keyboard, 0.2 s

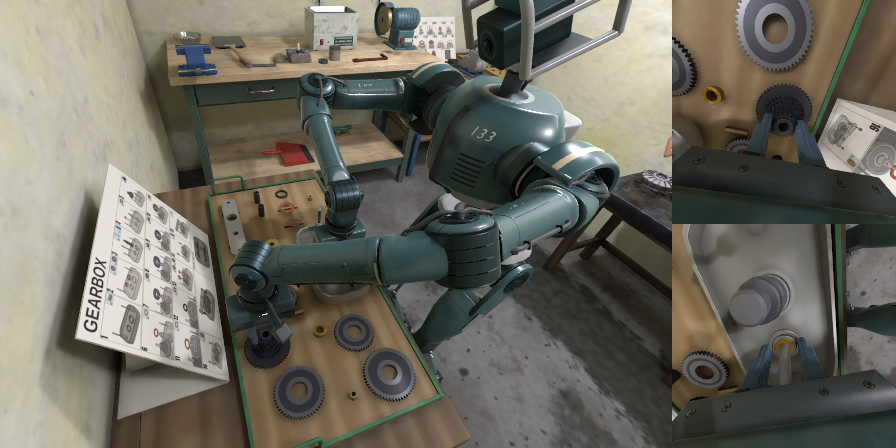R 42 622 532, 0 100 0, 93 0 36, 37. L -99 609 332, 0 100 0, -93 0 -36, 33. Base. Camera 676, 4 68 73, 100 -7 0

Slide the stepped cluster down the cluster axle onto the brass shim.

R> r6 z5 L> x32
